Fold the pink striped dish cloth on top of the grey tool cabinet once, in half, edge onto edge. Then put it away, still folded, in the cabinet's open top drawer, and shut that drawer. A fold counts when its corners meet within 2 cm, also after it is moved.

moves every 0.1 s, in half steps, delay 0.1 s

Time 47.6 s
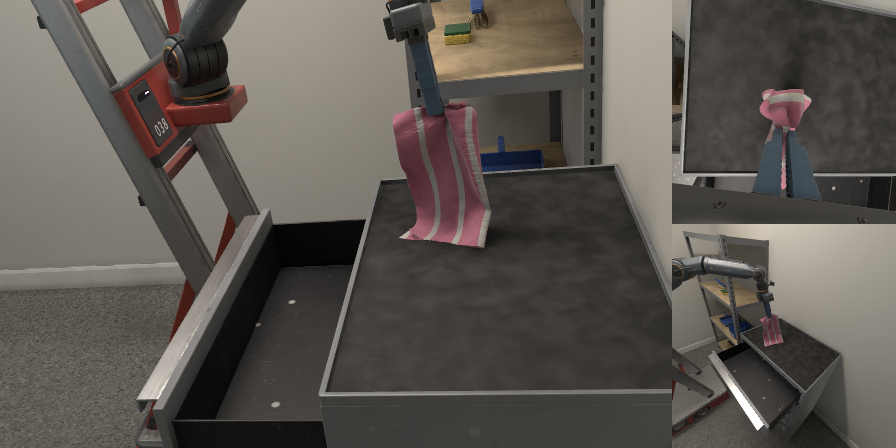C527 R527605549515597480479483404006e452542647

R485418436475496485500
R475422435476498487500
R456434437480498491500
R436448443485498496500
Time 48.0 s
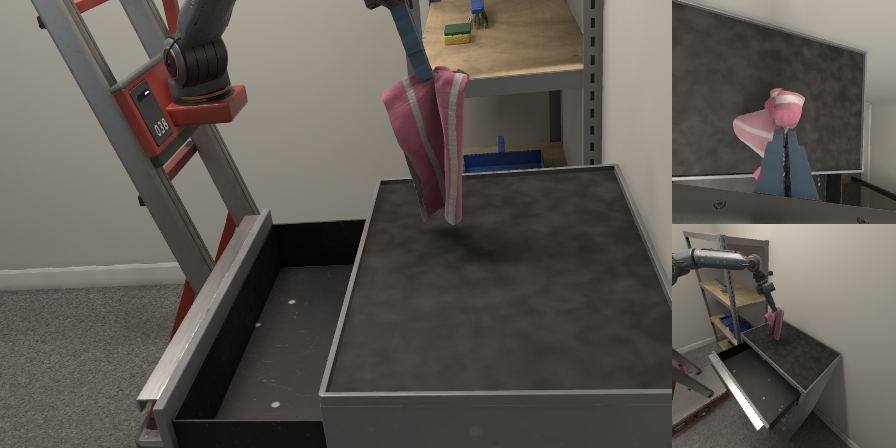C527 R522587535525590464479468408003e446537647

R419466451490500501490
R406482458496500504500
R402492462498502507500
R399496465500502508500
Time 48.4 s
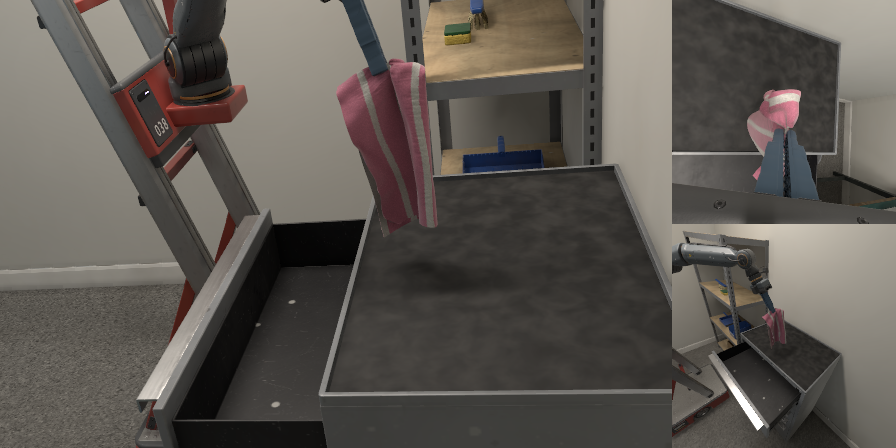C527 R503581524524588458480463409003e438532647

R401500467501502510500
R399500467501502510500
R403504466503502509500
R403512463503502509500
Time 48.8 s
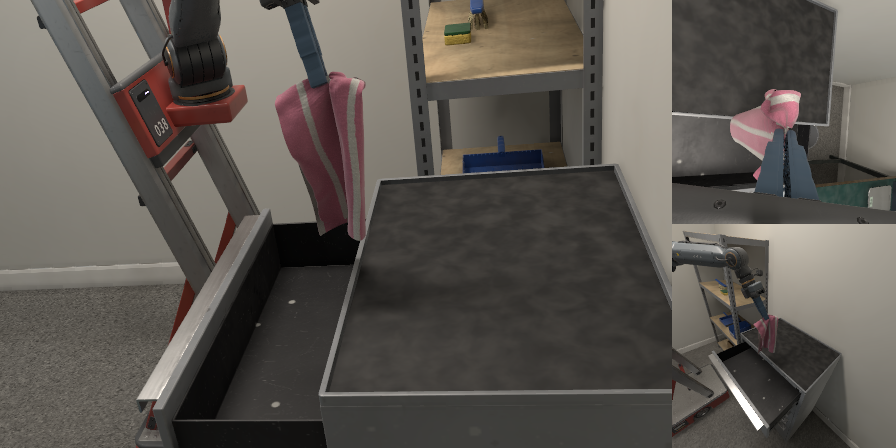C527 R481580517518589459481462409003e430531644

R413534459501502507500
R423554458501502507500
R443574458501502507500
R461586460
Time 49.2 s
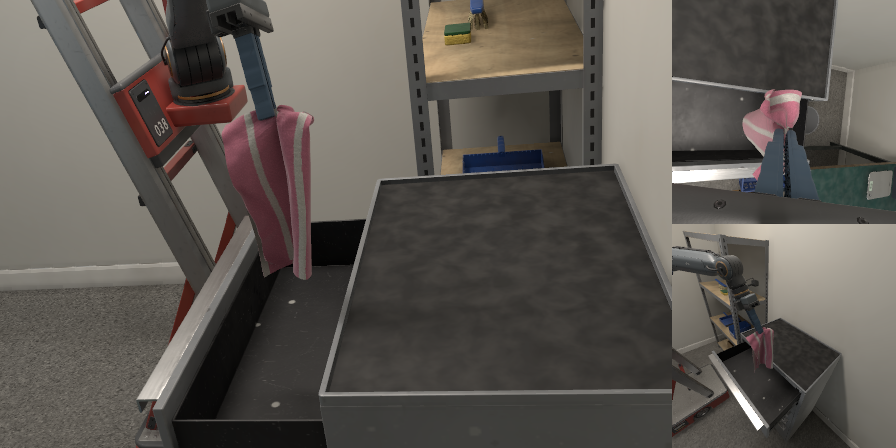C527 R463589509513591461482463409003e424535638

R475594463500500503500
R481596466500500503500
R485588470500502503500
R485576473501502501500
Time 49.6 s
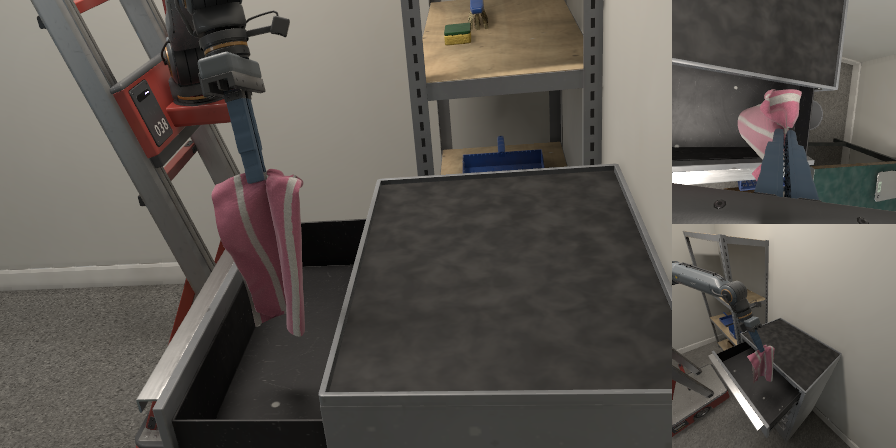C527 R457610501510592462483464408003e423543631

R490554479501500501500
R495536486
R499516496
hold
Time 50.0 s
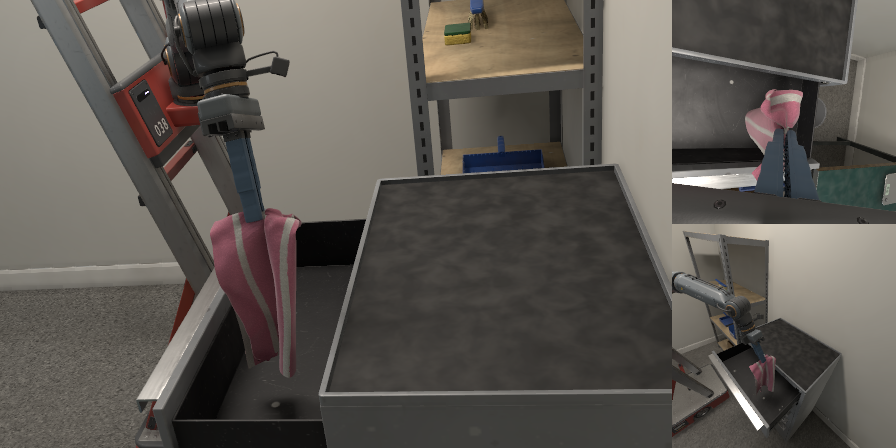C527 R455621497510592462483464408003e423550626

hold
hold
hold
hold
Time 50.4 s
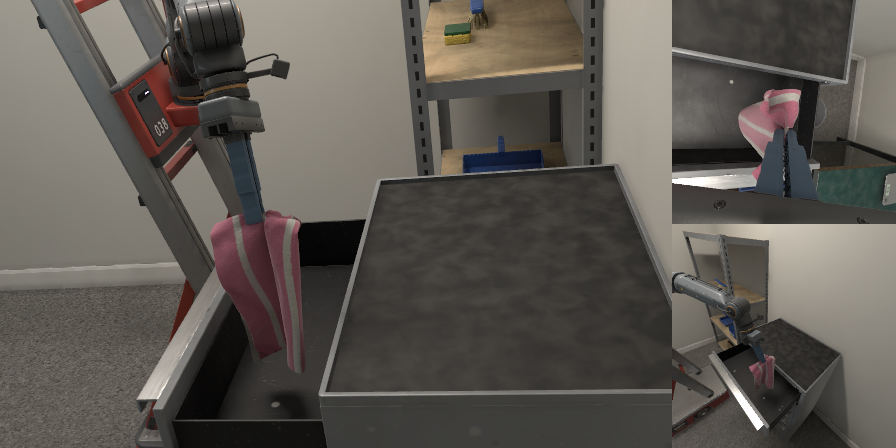C527 R455621497510592462483464408003e423550626

hold
hold
hold
hold
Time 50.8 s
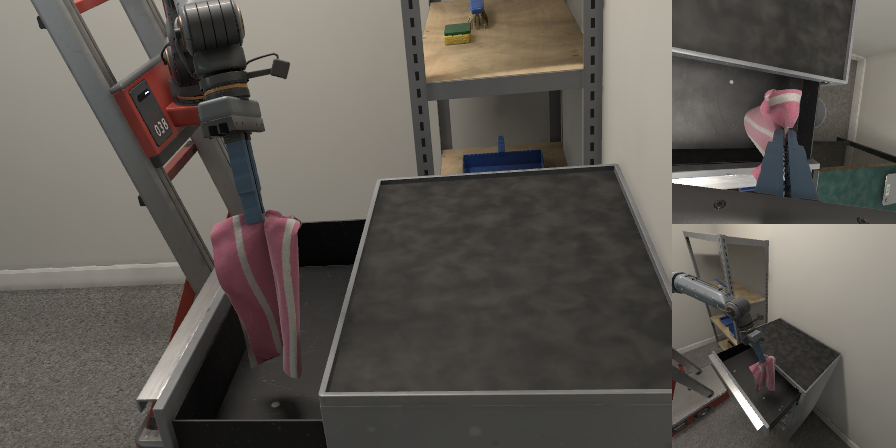C527 R455621497510592462483464408003e423550626

hold
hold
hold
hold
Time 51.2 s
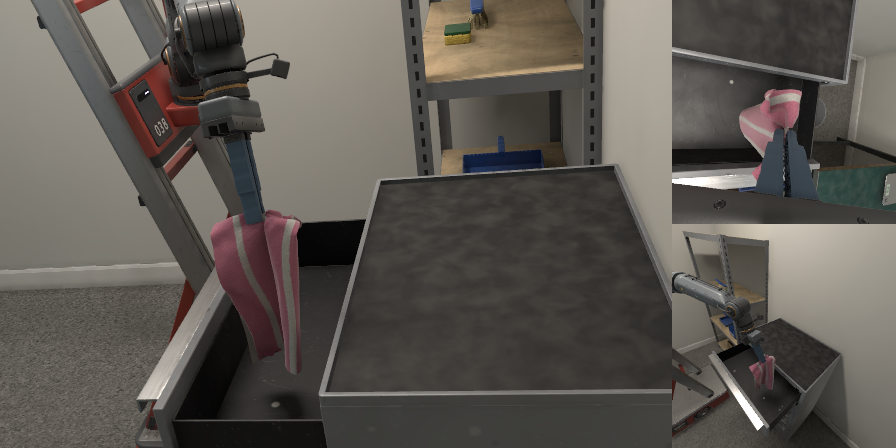C527 R455621497510592462483464408003e423550626

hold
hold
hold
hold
